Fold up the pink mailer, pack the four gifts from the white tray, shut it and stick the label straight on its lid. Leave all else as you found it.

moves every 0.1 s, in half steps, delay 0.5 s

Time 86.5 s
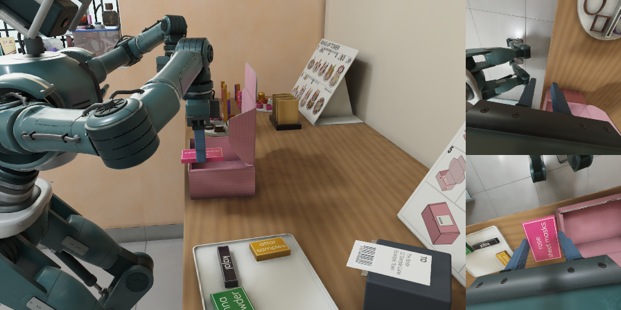C522 R480585464500600500490500600057e460547391 L456577564500598482600500502030e406547624

R523510604
R522522598
R521536585
R516560554
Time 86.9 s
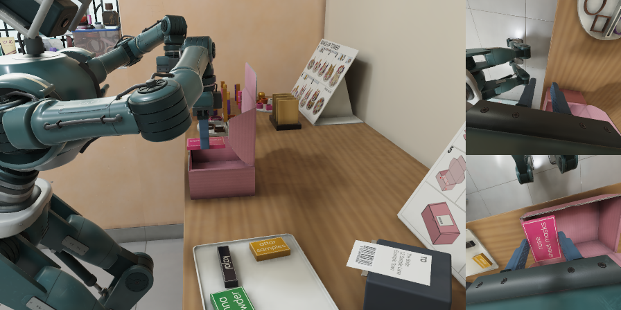C522 R481586488500600500490500600057e470545412 L456577564500598482600500502030e406548624

R508580523
R504590505
R503586501
R502566499
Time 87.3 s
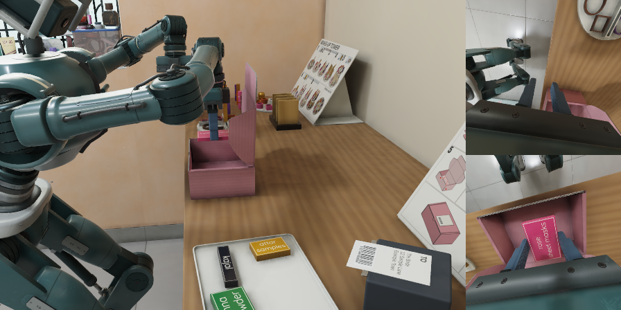C522 R485590510500600500490500600057e474545435 L456577564500598482600500502030e406547624

R501542497
R502520499
hold
hold
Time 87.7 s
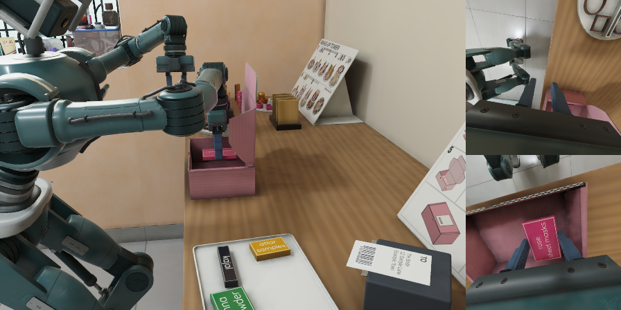C522 R486607516500600500490500600057e475553442 L456577564500598482600500502030e406547624

hold
R500500500500500500514
hold
hold
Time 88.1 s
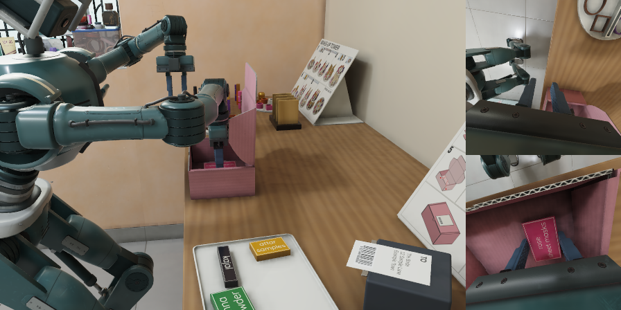C522 R487615516500600500490500600057e475558442 L456577564500598482600500502030e406548624

hold
R500474500
R497432499
R497402497
R498396496
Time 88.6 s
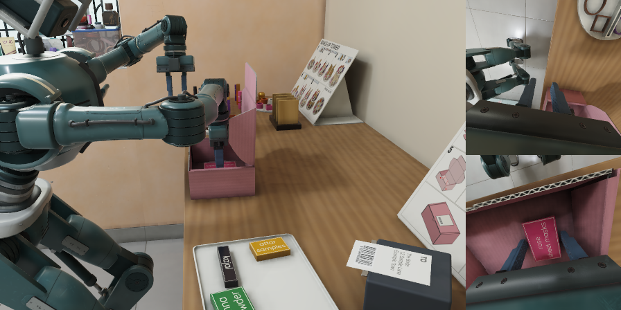C522 R487615516500600500490500600068e475558442 L456577564500598482600500502030e406548624

R494410476500500500500
R485438443
R481464414
R478482402
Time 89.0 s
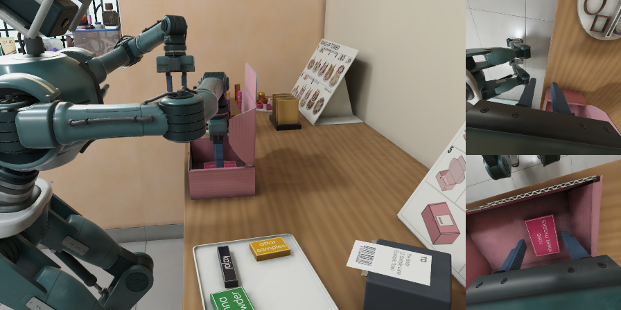C522 R487608515500600500490500600071e475555442 L456577564500598482600500502030e406548624

R478490398
R479494395e476500399
R483496394e468500400
R490494395
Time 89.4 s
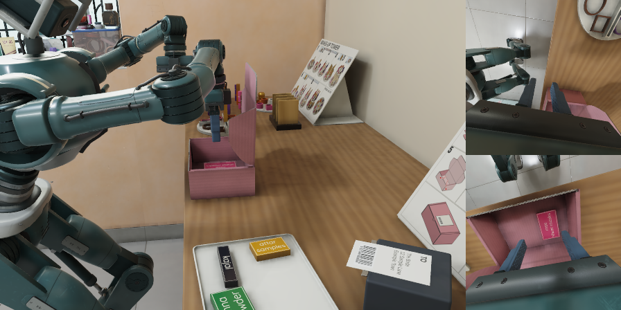C522 R485589509501600500490500600071e474545436 L456577564500598482600500502030e406548624

R496494394
R501494394
R503496395499504503500
R505496395499508503500
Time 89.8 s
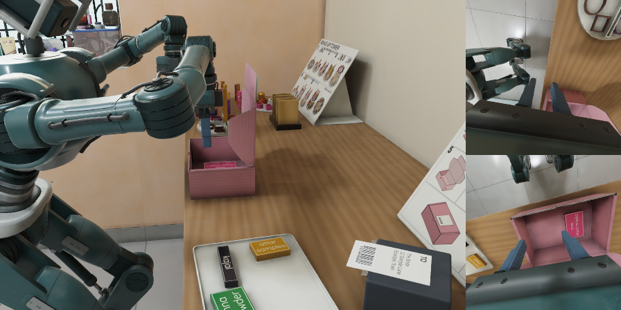C522 R480586487501600501490499600071e471545414 L456577564500598482600500502030e406547624

R507496394500516500500
R509496393500528500500e431504434
R510496395500540500504
R513496398500550500500
